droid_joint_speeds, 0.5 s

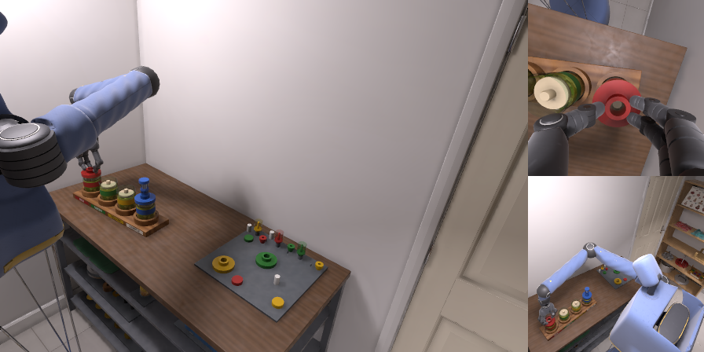R joints 101 -13 -110 85 -67 12 99, 636 344 174, -1 3 -100, 1 100 3, 38, tips 0 -30 175, 15 31 178, -15 29 177. Torso joints 798. Base. Camera -346 -1066 951, 82 38 -44, 46 -88 10

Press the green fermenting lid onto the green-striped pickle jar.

[0.11, 0.08, 0.06, 0.11, -0.03, 0.06, 0.03, 0.68, 0.000, -0.009, 0.002, 0.000, 0.002, 0.000, 0.000, 0.007, 0.002, 0.002, 0.000, 0.000, 0.000]
